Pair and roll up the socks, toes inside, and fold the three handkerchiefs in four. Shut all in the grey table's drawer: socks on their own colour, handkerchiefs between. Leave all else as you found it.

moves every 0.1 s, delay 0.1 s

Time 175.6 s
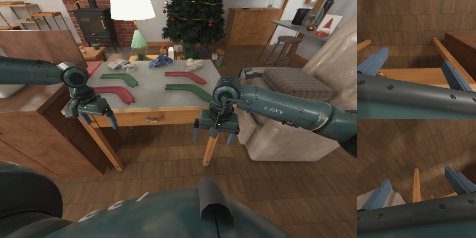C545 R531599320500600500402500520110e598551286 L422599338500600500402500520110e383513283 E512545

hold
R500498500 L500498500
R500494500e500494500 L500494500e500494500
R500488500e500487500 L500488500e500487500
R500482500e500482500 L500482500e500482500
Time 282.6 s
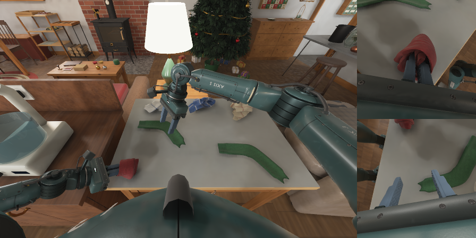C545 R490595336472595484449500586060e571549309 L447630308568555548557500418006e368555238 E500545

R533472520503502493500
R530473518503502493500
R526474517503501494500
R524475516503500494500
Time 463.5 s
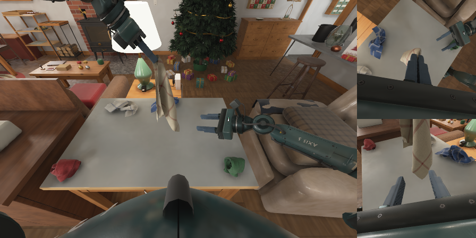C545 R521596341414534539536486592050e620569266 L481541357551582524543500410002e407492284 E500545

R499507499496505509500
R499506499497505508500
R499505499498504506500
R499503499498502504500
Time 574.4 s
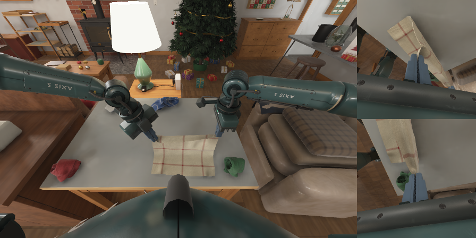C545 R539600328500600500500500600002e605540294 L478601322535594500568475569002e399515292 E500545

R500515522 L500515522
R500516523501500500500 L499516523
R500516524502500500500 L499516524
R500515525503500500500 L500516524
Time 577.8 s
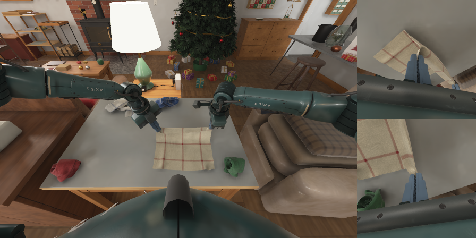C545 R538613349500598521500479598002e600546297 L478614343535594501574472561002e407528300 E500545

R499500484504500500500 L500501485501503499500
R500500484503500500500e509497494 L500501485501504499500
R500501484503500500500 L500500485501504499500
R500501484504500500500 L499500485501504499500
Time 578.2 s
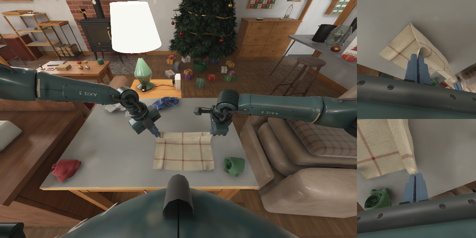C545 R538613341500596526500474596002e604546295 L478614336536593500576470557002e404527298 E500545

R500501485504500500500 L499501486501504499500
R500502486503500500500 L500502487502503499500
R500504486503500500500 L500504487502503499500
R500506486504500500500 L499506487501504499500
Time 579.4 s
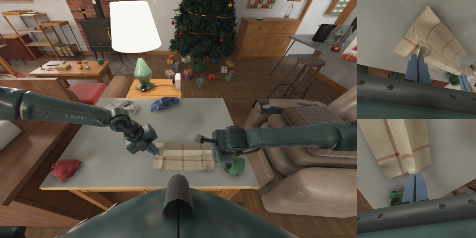C545 R538623323500591542500458591002e610554288 L477624319542591501583462541002e395535293 E500545

R500512492 L500512493501503500500e499508501
R500513492 L500513493501503500500
R500513493 L499512494501503500500
R500513494 L499513494501502500500
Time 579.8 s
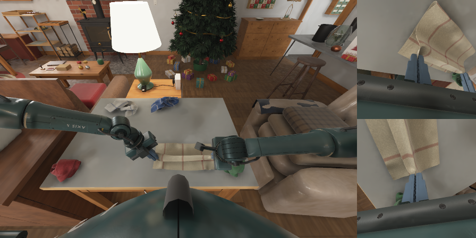C545 R538628320500591542500458591002e609556288 L477628316542591500584461538002e395538293 E500545

R500512495 L500512495501502500500e500512499
R500510496 L500510495501502500500e497512497
R500507497 L499507497e497509497
R500503498 Le498505498
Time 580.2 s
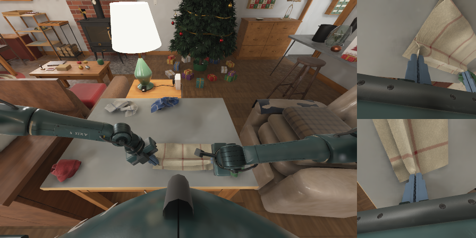C545 R538633318500591542500458591002e609560287 L477634314542591500585460535002e394543293 E500545

L500501500
R500500500
hold
hold
R500501498 L500501499
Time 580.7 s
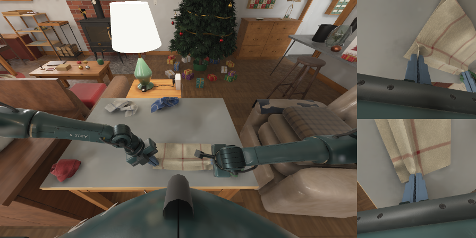C545 R538634318500591542500458591002e609560287 L477634314542591500585460534002e394544292 E500545

R500502496 L500502498
hold
hold
R500500499
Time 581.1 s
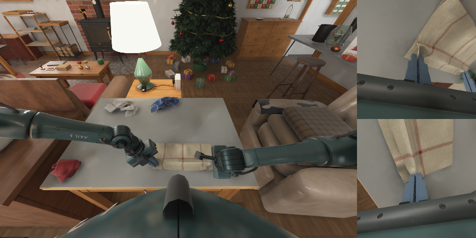C545 R538634317500591542500458591002e609560287 L477635313542591500585460534002e394544292 E500545

hold
hold
R500500500500500500516 L500500500500501500516
hold
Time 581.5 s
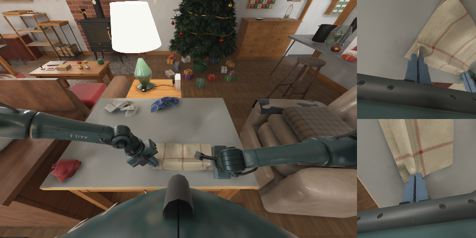C545 R538634316500591542500458591002e609560287 L477635313542591500585460534002e394544292 E500545

hold
hold
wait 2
L499500500
R500500499 L498499500
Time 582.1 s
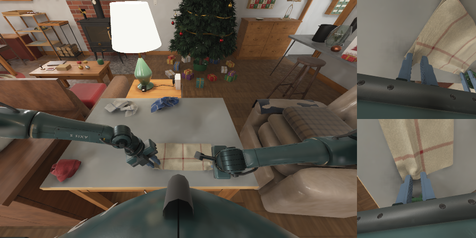C545 R538634316500591542500458591018e609560287 L477635313542591500585460534018e394544292 E500545

R500499497 L497498500
R501498494 L495497501
R500497493 L493497501
R500496493 L493496501
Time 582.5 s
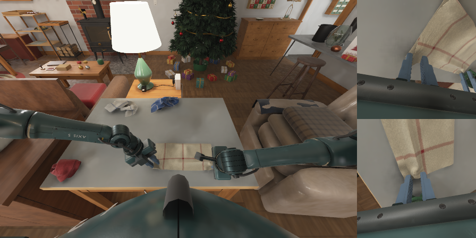C545 R538634315500591542500458591018e609560286 L475634313542591500585460534018e393544291 E500545

R500495493e501496501 L493493501
R500489494 L492488500
R500483496 L491483500
R500477497 L491482500
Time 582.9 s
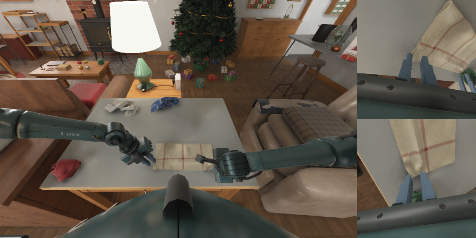C545 R538631312500591542500458591018e610559286 L472631313542591500585460533018e390542289 E500545

R500473498 L494483500
R502472503499500500500 L497490501500501502500
R504472510497500500500 L500496504500503504500
R508471517493500500500 L502499507500505506500
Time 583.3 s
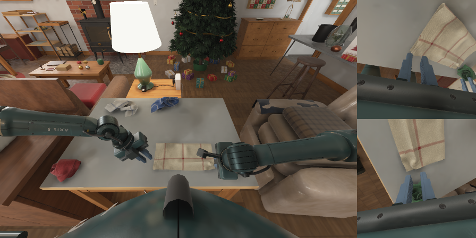C545 R539620312500591542500458591018e612554286 L469624314541591500586461533018e387538286 E500545

R511470523491500500500 L503499509500507509500
R514470529489500499500e503487498 L504499511501509511500e523489520
R515470533488500499500e501477502 L505499512502510512500
R516471534487500500500 L505500512502510513500
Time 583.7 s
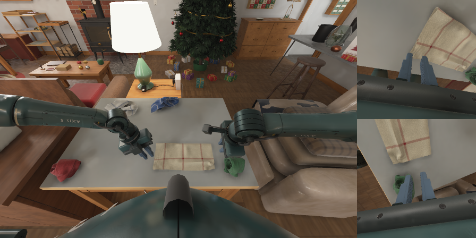C545 R543607321501595530500470595018e615546285 L470624317530595497593472524018e394535293 E500545

R516470534487500500500 L504500512502510513500
R515474531487500500500 L504500512502509512500
R513477529489500500500 L504499511503509511500
R510482523491500500500 L503499509503507509500
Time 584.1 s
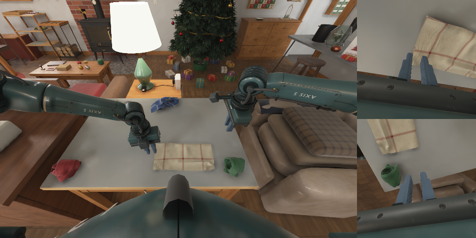C545 R550593337500600508500492600018e611536289 L472624323508600497599492507018e408531302 E500545

R508486517493500500500 L502499506502505507500
R505492509 L501500504
hold
hold
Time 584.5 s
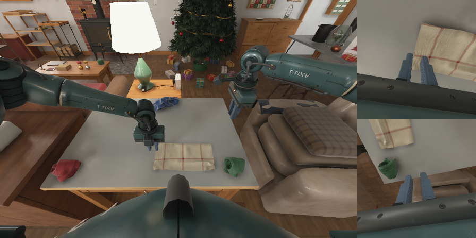C545 R553588343500600500500500600018e608535292 L473624326500600499600500500018e413531303 E500545

hold
L501505499500500499519
L503510499
L504514500500500498500
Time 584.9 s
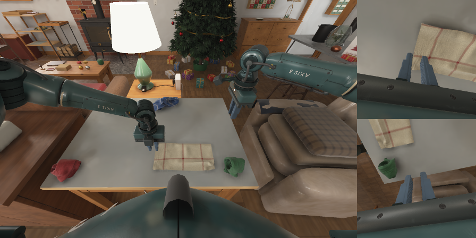C545 R553588343500600500500500600018e608535292 L473625325501600499600499500026e413532304 E500545

L505515500500500497500
L504516499500500497500
L504516500
L503515500500500498500
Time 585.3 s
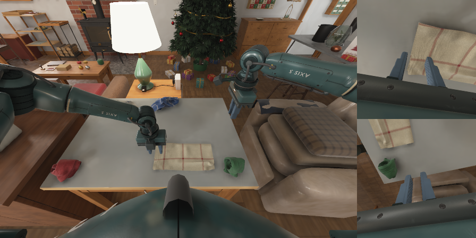C545 R553588343500600500500500600018e608535292 L475631325504600499600496501037e413536304 E500545

L502512500
L500509500
L501507500
L500505500
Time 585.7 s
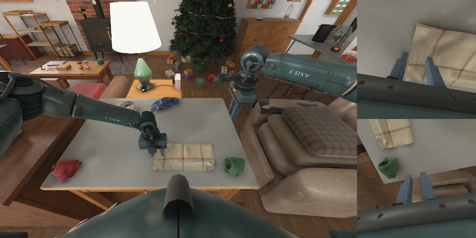C545 R553588343500600500500500600018e608535292 L476636325506600499600494501037e414540305 E500545

L500504500
hold
hold
L500500500
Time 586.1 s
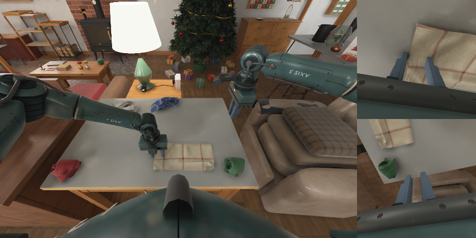C545 R553588343500600500500500600018e608535292 L476638325506600499600494501037e415541305 E500545

hold
hold
L500501500
L500502500
hold
hold
L500502500
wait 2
L500502500500500500493
hold
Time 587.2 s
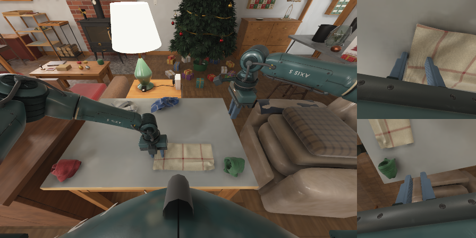C545 R553588343500600500500500600018e608535292 L476639325505600499600495501036e415541305 E500545

L502502500500500499493
hold
L502502500500501499493
hold
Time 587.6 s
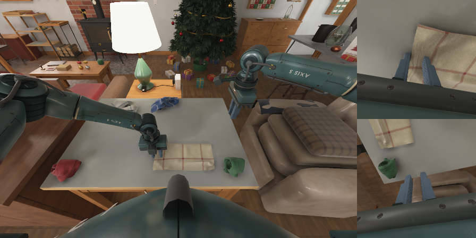C545 R553588343500600500500500600018e608535292 L476639326505600500600495501022e415541305 E500545

L501502499500500499493
hold
L499502500500500500495
hold
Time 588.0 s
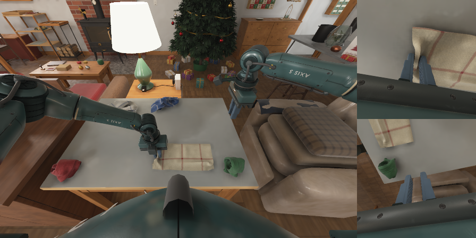C545 R553588343500600500500500600018e608535292 L477639325506600500600494500008e415541305 E500545

L499502500500500500497
hold
hold
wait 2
L499502500499500501504
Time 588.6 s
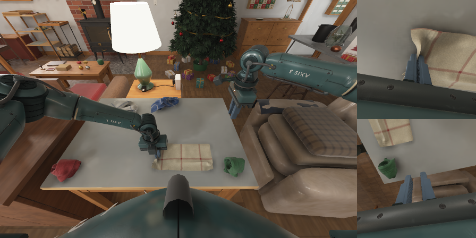C545 R553588343500600500500500600018e608535292 L477638325507600500600493500003e415541305 E500545

hold
hold
L499502500500500500500
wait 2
R507500500500498500500 L500497499
R515499498500495500500 L502492499
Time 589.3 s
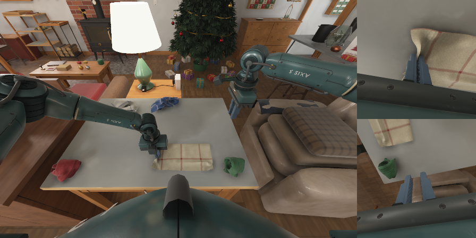C545 R553588343500600500499500600018e609535291 L476638325506600499600494500003e415541305 E500545

R521497496500493500500 L504486500
R524497496500492500500 L504484499
R526497496500491500500e508499492 L505483499500500501500e503487501
R528497495500490500500e515497484 L506482500e505486501
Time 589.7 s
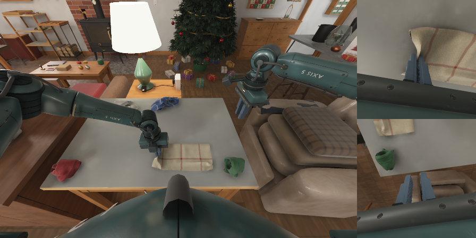C545 R561587342500600500490500600018e613535287 L478633325506600499600494500003e414538305 E500545

R531496494500489500500 L509482500500500501500
R532496494500489500500 L512483500500500501500
R531497494500489500500 L515483500500500502500
R531497495500489500500 L518483500500500503500
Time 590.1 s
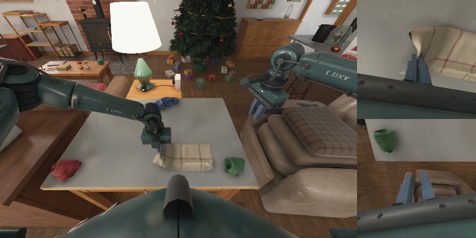C545 R576585339500600500472500596018e621534277 L482625325504600500600496500003e419532306 E500545

R530497495500490499500 L520484500500500503500
R528497495500490499500 L520486500500500503500
R524497495499491500500 L520489500500500502500
R522497496499492500500 L520491500500500502500
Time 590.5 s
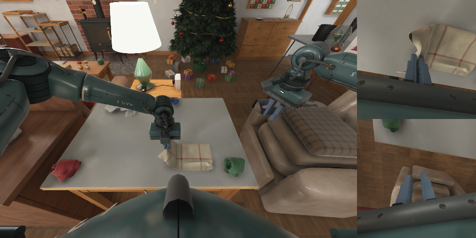C545 R587584337500600501459500591018e625535272 L489619325500600500600500500003e425530308 E500545

R518498497500494500500 L520493500500500503500
R514498498500496500500 L521494500500500503500
R507499499500498500500 L522495500500500503500
R502500500 L522497500500500503500
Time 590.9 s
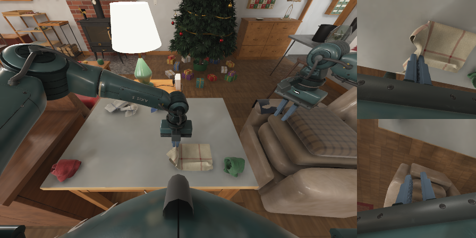C545 R595583336500600500451500587018e627535268 L498615325496600500600504500003e434529309 E500545

L522500500500500503500
L522503500500500504500
L522506500500500504500
L522508500500500504500
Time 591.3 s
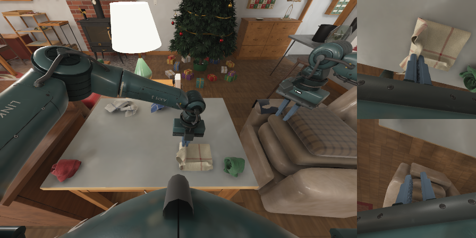C545 R596583336500600500450500587018e627535268 L508615325491600499600509501003e446530310 E500545

L520509500500500504500
L519510500500500503500
L517511500500500503500
L516512500501500504500
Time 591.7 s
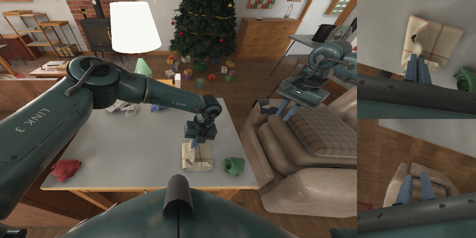C545 R596583336500600500450500587018e627535268 L517619325485599499599515501003e459535309 E500545

L515513500501500504500
L514515499500500503500
L511515500500500502500e516521494
L510514500500500502500
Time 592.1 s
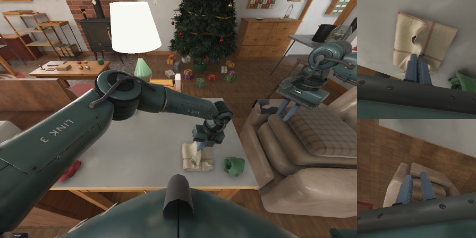C545 R596583336500600500450500587018e627535268 L524626325479598499598521501003e471543305 E500545

L508512500500500502500
L507511500501501502500e511513493
L505511500500501502500e508515493
L504510500500500502500e508515493
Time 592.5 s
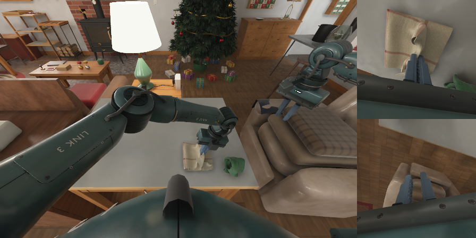C545 R596583336500600500450500587018e627535268 L527630325476597500597524500003e475548303 E500545

L504508500e508514495
L503507500500500501500e504512495
Le502508497
L500501500
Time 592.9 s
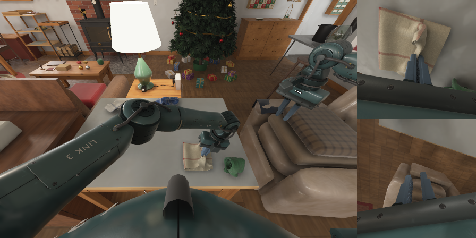C545 R596583336500600500450500587018e627535268 L529634325474597499597526500003e478554300 E500545

hold
hold
hold
L502500500500500500540e501504499
L503500500500500500540e501508498
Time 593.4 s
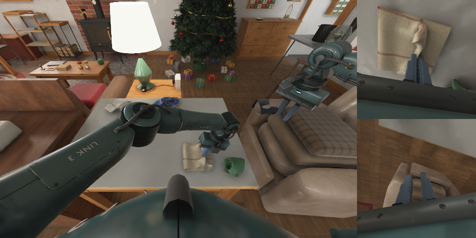C545 R596583336500600500450500587018e627535268 L529634325474597499597526500004e478556300 E500545

L502500500500500498540e495506501
L500500500500500495540
L500500500500500492534
L500499500500500491500
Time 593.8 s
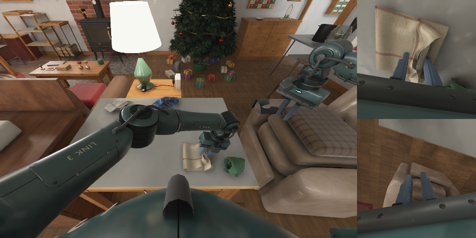C545 R596583336500600500450500587018e627535268 L530634325478597499597522500035e476557300 E500545

L500499500500500491500
L500499500500500493500
L500499501500500496500
hold
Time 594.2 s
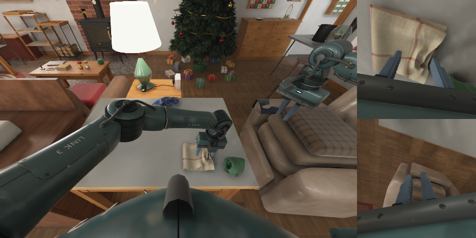C545 R596583336500600500450500587018e627535268 L530634325490599500599510500060e467556304 E500545

L500500500
hold
L499500500500500500460
L498500500500500499460
L496500499500500498460
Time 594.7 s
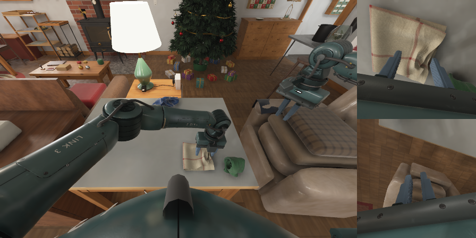C545 R596583336500600500450500587018e627535268 L530634325491600500600509500052e466556305 E500545

L493500499500499498460
L492499500500500497500
L492499500500500497500
L492499499500500497500
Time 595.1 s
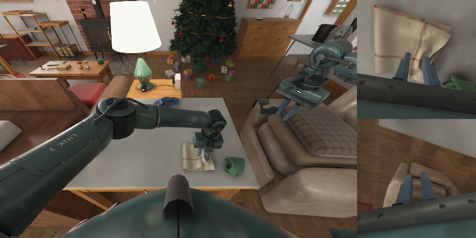C545 R596583336500600500450500587018e627535268 L527633325495600500600505500021e461556306 E500545

L493500499500500497500
L494500499
L495500499500500498500
L496500499
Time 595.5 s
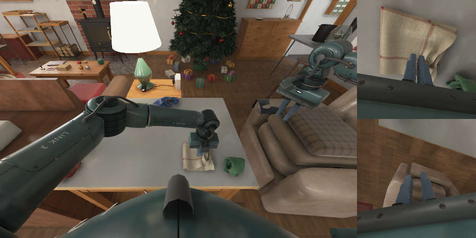C545 R596583336500600500450500587018e627535268 L524633324499600500600501500005e456556307 E500545

L499503498
L501507496
L503510495
L504509495
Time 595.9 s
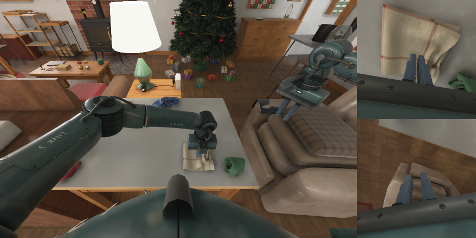C545 R596583336500600500450500587018e627535268 L523635323500600500600500500005e454556307 E500545

L505505494
L505502493
L506500492
L507500492
